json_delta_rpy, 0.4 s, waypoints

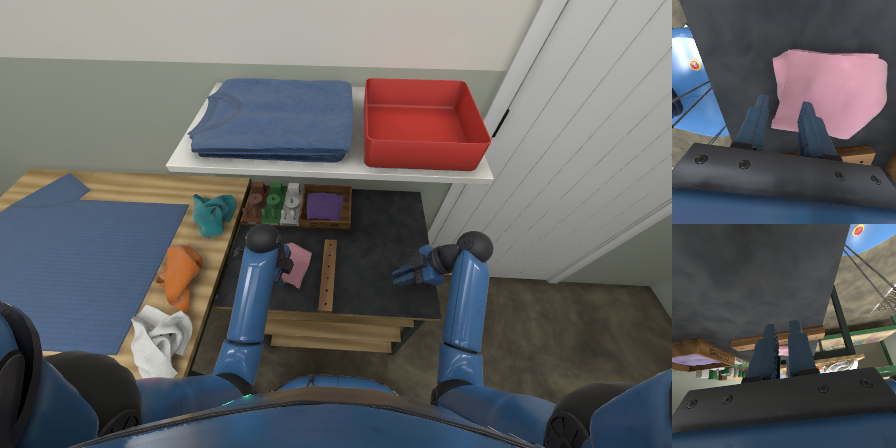R 430 -157 90, 0 60 -80, -100 0 0, 15. L 438 182 51, 7 -1 -100, 96 -26 7, 36. Head 3 54. Camera 103 4 794, 58 3 -81, 5 -100 0

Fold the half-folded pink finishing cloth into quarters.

{"right": {"position": {"x": 0.1, "y": 0.0, "z": -0.1}}, "left": {"position": {"x": -0.8, "y": 3.2, "z": -20.9}, "rotation": {"roll": -4.2, "pitch": -14.8, "yaw": 4.1}}, "head": {"pan": 0.1, "tilt": 0.0}}
